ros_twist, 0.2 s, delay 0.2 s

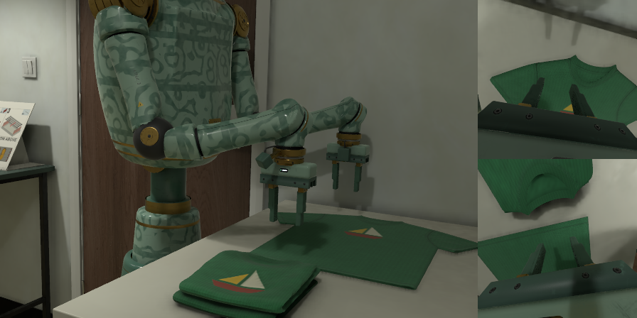R 414 -142 876, 0 0 -100, -100 0 0, 49. L 413 285 875, 0 0 -100, 100 0 0, 50. Base. Camera 839 -1151 1165, -47 87 -15, 88 48 3

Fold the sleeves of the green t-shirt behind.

right_twist: {linear: {x: 0.000, y: 0.006, z: -0.091}, angular: {x: 0.00, y: 0.00, z: 0.00}}
right_gripper: {position: 0.049}
left_twist: {linear: {x: 0.003, y: 0.000, z: -0.093}, angular: {x: 0.00, y: 0.00, z: 0.00}}
left_gripper: {position: 0.050}
cmd_vel: {linear: {x: 0.000, y: 0.000}, angular: {z: 0.00}}
